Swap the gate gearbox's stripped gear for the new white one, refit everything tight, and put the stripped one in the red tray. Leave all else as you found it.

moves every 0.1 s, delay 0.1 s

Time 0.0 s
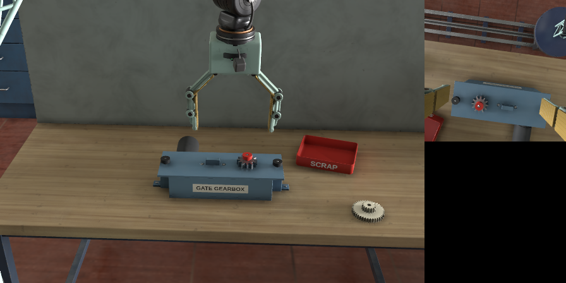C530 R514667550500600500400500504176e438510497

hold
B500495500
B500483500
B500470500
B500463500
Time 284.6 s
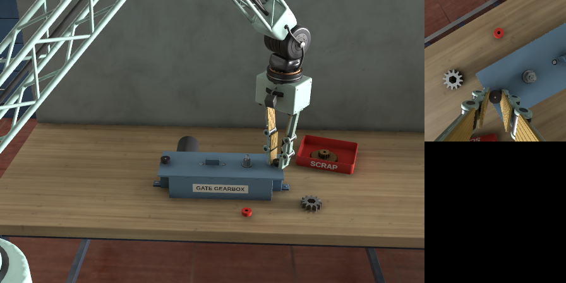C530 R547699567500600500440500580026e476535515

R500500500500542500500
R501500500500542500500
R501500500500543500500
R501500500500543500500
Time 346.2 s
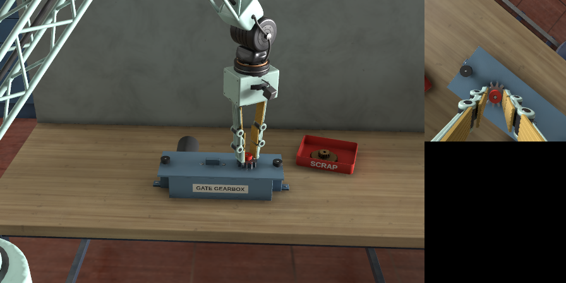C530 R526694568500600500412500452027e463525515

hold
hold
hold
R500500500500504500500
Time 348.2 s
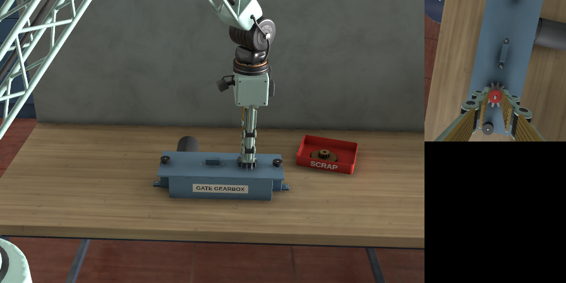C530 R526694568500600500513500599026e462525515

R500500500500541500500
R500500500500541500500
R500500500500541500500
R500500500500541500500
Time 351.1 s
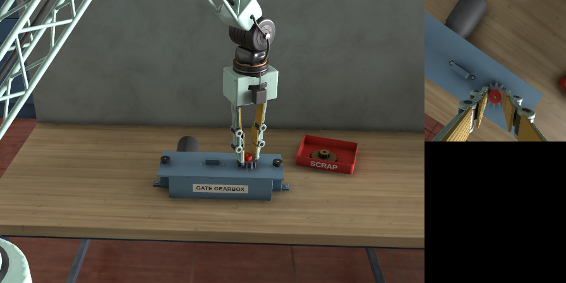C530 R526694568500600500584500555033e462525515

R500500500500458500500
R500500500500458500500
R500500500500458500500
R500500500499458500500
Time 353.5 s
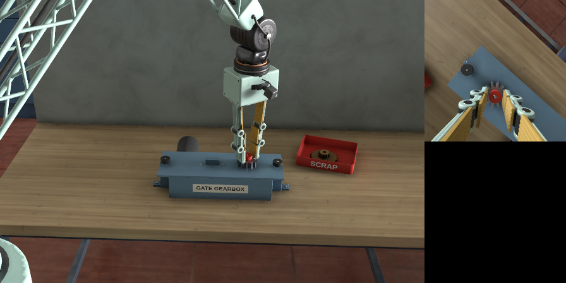C530 R526694568500600500414500448033e463525515

hold
hold
hold
hold
R500500500500502500490
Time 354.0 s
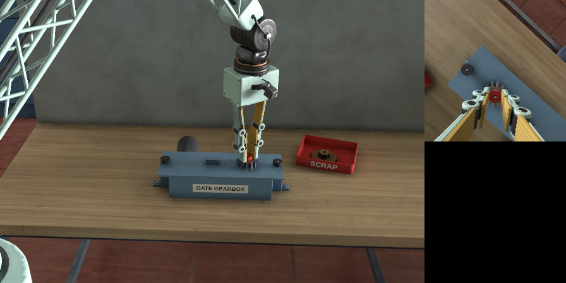C530 R526694568500600500414500448024e463525515

R500500500500510500500
R500500500500519500500
R500500500500530500500
R500500500500538500500
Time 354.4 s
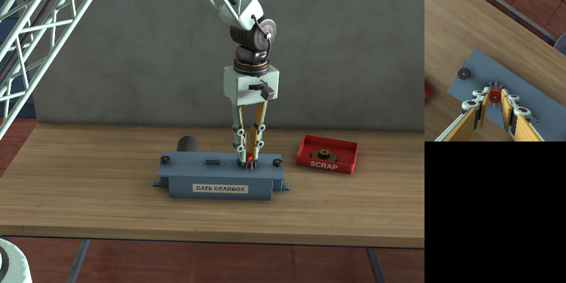C530 R526694568500600500402500480024e463525515

R500500500500541500500
R500500500500541500500
R500500500500542500500
R500500500500542500500
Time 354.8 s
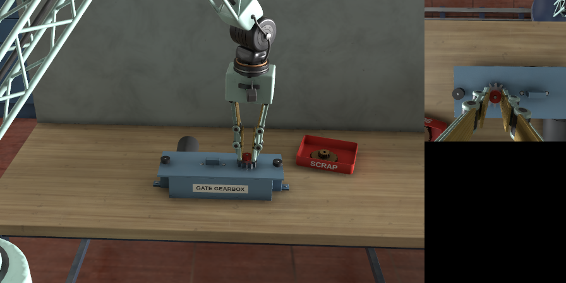C530 R526694568500600500408500540024e463525515

R500500500500542500500
R500500500500542500500
R500500500500542500500
R500500500500542500500
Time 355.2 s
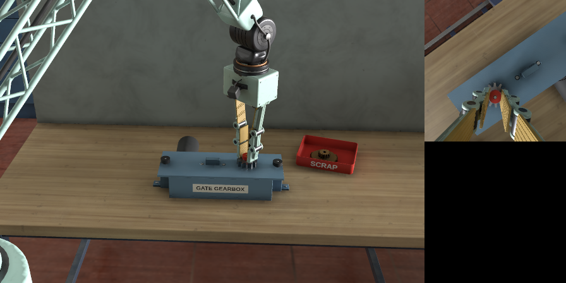C530 R526694568500600500442500581024e462525515

R500500500500542500500
R500500500500541500500
R500500500500542500500
R500500500500542500500
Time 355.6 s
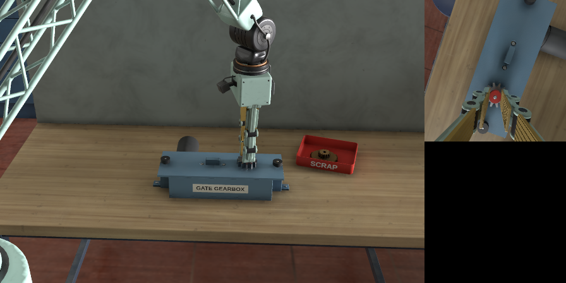C530 R526694568500600500499500600024e462525515

R500500500500542500500
R500500500500540500500
R500500500500534500500
R500500500500526500500
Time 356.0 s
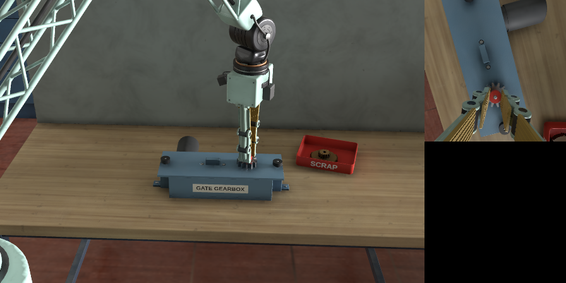C530 R526694568500600500553500585024e462525515

R500500500500514500500
hold
hold
R500500500500507500500
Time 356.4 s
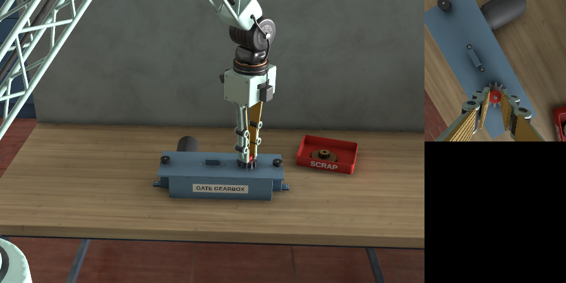C530 R526694568500600500563500577024e462525515

R500500500500514500500
R500500500500521500500
R500500500500525500500
R500500500500528500500
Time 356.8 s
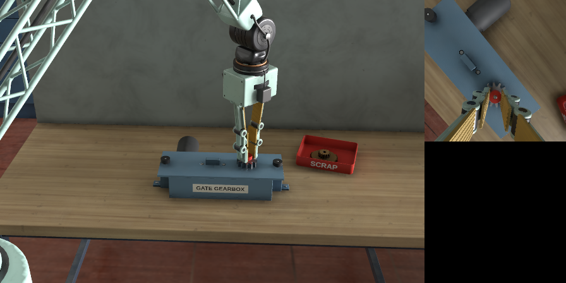C530 R526694568500600500582500557024e462525515

R500500500500529500500
R500500500500530500500
R500500500500529500500
R500500500500525500500
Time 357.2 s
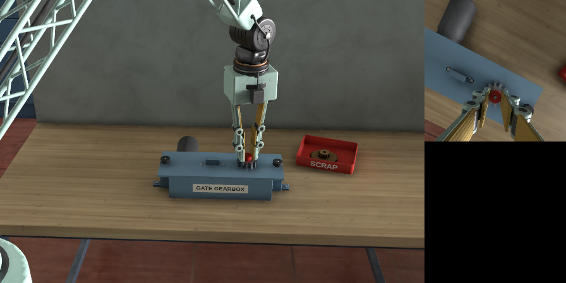C530 R526694568500600500598500520024e462525515

R500500500500519500500
R500500500500512500500
hold
hold
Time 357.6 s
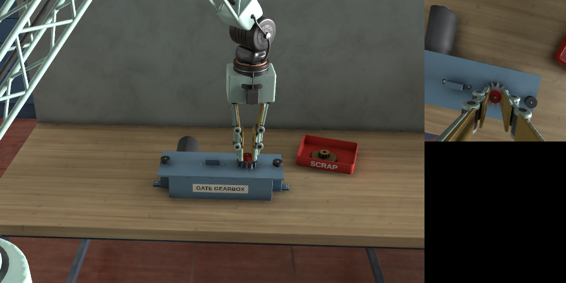C530 R526694568500600500600500503024e462525516

R500500499500502500516
hold
hold
hold
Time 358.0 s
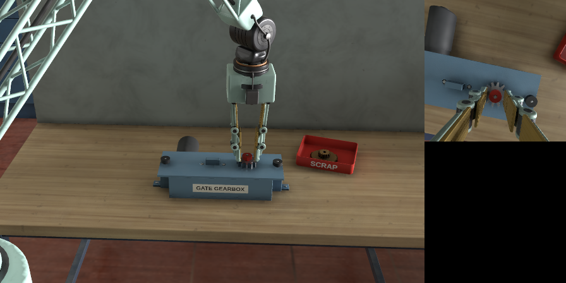C530 R526694568500600500600500502040e462525515

hold
hold
R500494501
R500485500500500500540
R500472500500500500540
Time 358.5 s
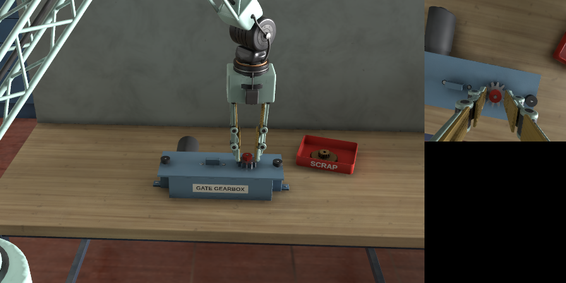C530 R526693568500600500600500502040e461523514

R500462500500500500540
R500455500500500500540
R500454500500500500540
R500455500500500501534
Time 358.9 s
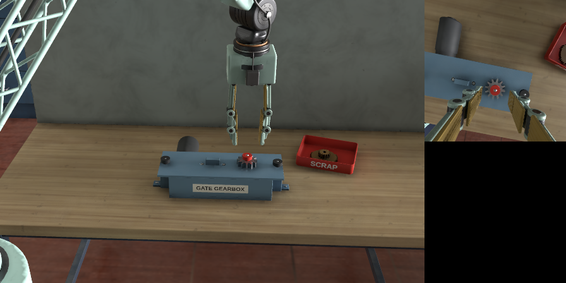C530 R526676568501600500600499502073e454515508

R500458500
R501468500
R500479500
R500491500
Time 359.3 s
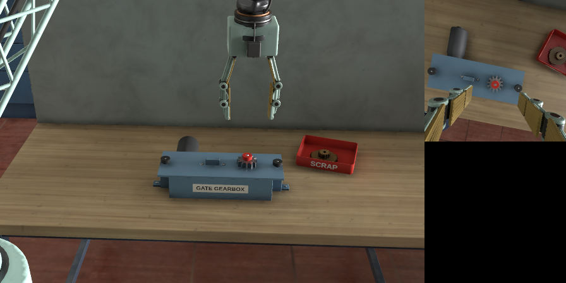C530 R526660568500600500600500502100e449511504

R500498500
hold
hold
hold
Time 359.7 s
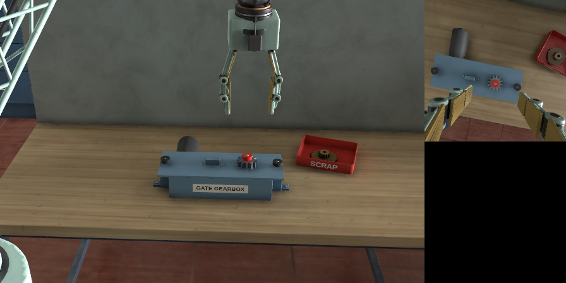C530 R526659568500600500600500502100e449511504

hold
hold
hold
hold
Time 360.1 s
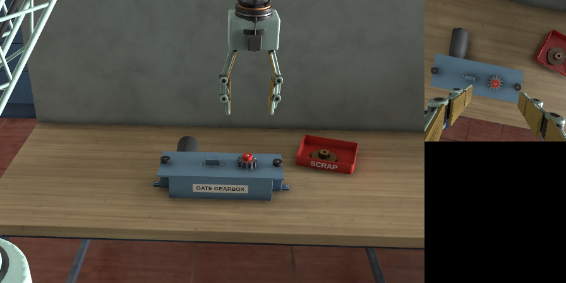C530 R526659568500600500600500502100e449511504

hold
hold
hold
hold
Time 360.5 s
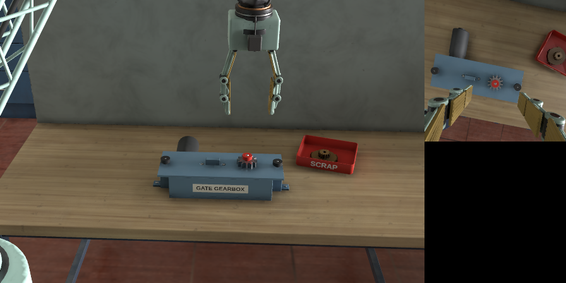C530 R526659568500600500600500502100e449511504

done
